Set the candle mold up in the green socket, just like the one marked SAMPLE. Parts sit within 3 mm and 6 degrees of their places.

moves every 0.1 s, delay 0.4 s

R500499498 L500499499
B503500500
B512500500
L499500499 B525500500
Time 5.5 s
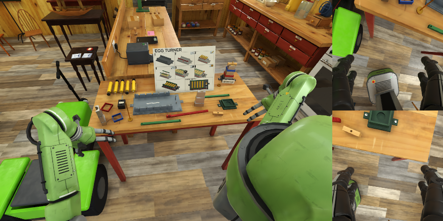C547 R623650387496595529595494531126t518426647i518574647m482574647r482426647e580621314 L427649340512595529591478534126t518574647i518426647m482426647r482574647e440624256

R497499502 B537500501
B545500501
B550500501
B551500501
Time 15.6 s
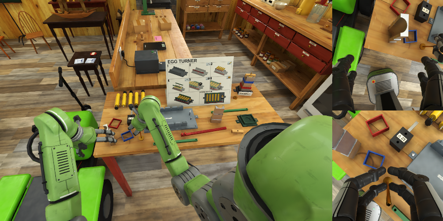C547 R466663372467590529565500576000t518492643i518505642m482508643r482492643e522641295 L427650340512595529591478534126t518574647i518426647m482426647r482574647e441624256

Rt500499500
R501499498m500499500
Rt500505500i500495500m500494500r500506500
Rt500505500
Rt500505500i500494500m500494500r500506500
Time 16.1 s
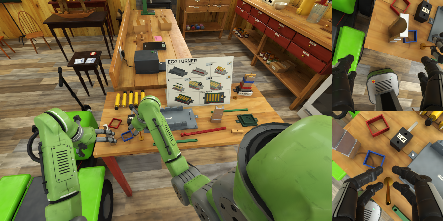C547 R466663372467590529565500576016t518484647i518516647m482517647r482483647e522641294 L427650340512595529591478534126t518574647i518426647m482426647r482574647e441624256

Rt500505500i500494500m500494500r500506500
Rt500505500i500494500m500494500r500506500
Rt500505500i500494500m500494500r500506500
Rt500501500i500498499m500496499r500503499
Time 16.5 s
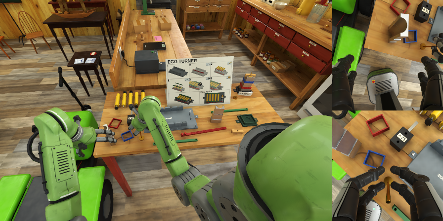C547 R466663372467590529565500576008t518488647i518512647m482513647r482488647e522642294 L427650340512595529591478534126t518574647i518426647m482426647r482574647e441624256

Rt500504497i500492496m500490495r500509495
Rt500509495i500486492m500483491r500516491
hold
Rt500501500i500497499m500495498r500506498
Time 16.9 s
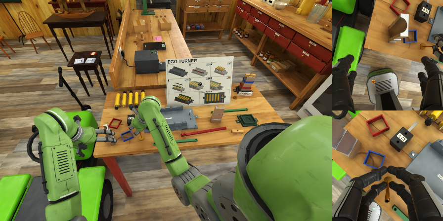C547 R466663372467590529565500576000t518493647i518507647m482509648r482491648e522642294 L427650340512595529591478534126t518574647i518426647m482426647r482574647e441624256

R501495499i500498499
R502487499t500501499i500498499
R510480499500502500500m500494497r500506497
R524477499500505500500
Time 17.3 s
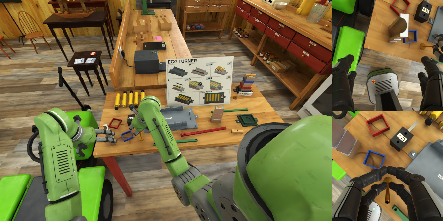C547 R466663372467590529565500576000t518494646i518505646m482508647r482492647e522642294 L427650340512595529591478534126t518574647i518426647m482426647r482574647e441624256

R538478499500509500500
R549481500499511500500
R554484500499512500500
R556486500500513499500
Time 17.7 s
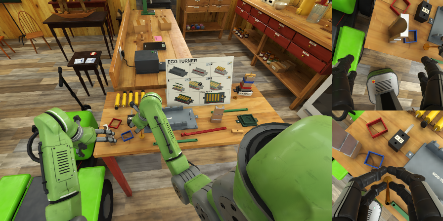C547 R469658372467590529566500575000t518493646i518506646m482509647r482492647e522641295 L427650340512595529591478534126t518574647i518426647m482426647r482574647e441624256

R556487501500514499500
R556488503499514499500i500497499e514499499
R556491504499513499500e514500502
R557493506500513499500e514500503
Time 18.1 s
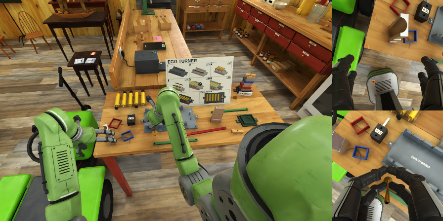C547 R488650372471590534577501564000t518493646i518506646m482509647r482492647e527641294 L427650340512595529591478534126t518574647i518426647m482426647r482574647e441624256

R557495507500514500500
R556497508500514500500
R556499509500513499500
R556499510500513499500
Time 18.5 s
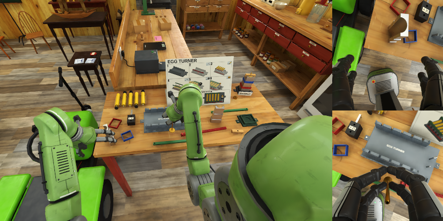C547 R511646374478590538587500548000t518493646i518506646m482509647r482492647e533640293 L427650340512595529591478534126t518574647i518426647m482426647r482574647e441624256

R556498510500513499500
R555499510500513499500
R555499510500513499500e516498513 Le500499501
R556499510500514499500
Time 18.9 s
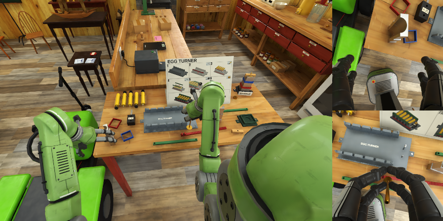C547 R535645378485590542595501531000t518493646i518506646m482509647r482492647e539640293 L427650340512595529591478534126t518574647i518426647m482426647r482574647e440624256

R556498510500514499500
R555499511501513499500
R555500512501512499500
R554501513501511499500
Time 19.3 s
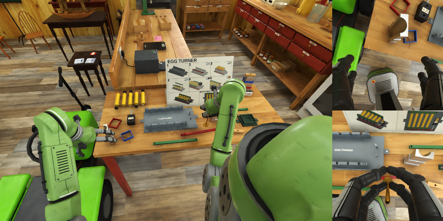C547 R558644383493590543599501513000t518493646i518506646m482509647r482492647e546637297 L427649340512595529591478534126t518574647i518426647m482426647r482574647e440623256

R553501514500510499500
R553502516500509499500
R553503517501509499500
R553505519501508499500
